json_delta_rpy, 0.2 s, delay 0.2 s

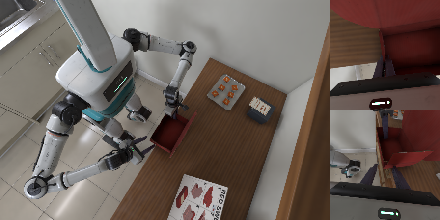R 371 -128 828, 24 69 -68, 96 -29 4, 56. L 424 99 796, 21 -1 -98, -1 -100 1, 6. Base. Camera 517 -281 1785, -16 36 -92, 87 50 4

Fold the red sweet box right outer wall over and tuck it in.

{"right": {"position": {"x": 6.5, "y": 1.2, "z": 7.4}, "rotation": {"roll": -4.7, "pitch": -12.9, "yaw": 6.8}}}
